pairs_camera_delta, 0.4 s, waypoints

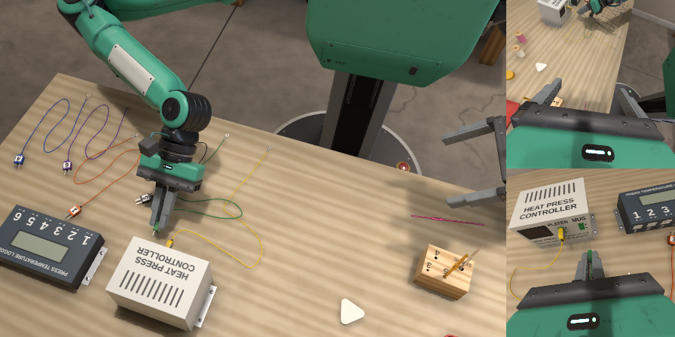R -175 96 860, -26 95 15, -94 -29 17, 7. L 322 1 742, -74 26 62, 15 -84 52, 110. Base. Camera 814, 0 -54 -84

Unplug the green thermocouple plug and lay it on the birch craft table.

R: position x=-1 y=+7 z=+16 rotation rx=-0.1 ry=+0.0 rz=+0.1 grip=-7 | L: position x=+0 y=+0 z=+0 rotation rx=+0.1 ry=+0.0 rz=+0.0
